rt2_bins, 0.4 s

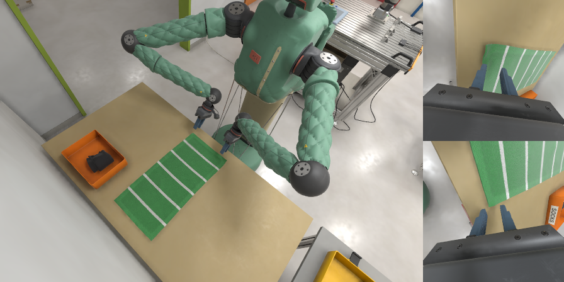R 462 -121 865, 56 1 -83, 83 0 56, 30. L 474 95 866, 56 0 -83, 83 0 56, 30. Base. Camera 1015 335 1924, -44 -27 -86, -66 74 10

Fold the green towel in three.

0 151 128 137 128 138 128 185 151 130 137 127 138 128 185 128 128 128
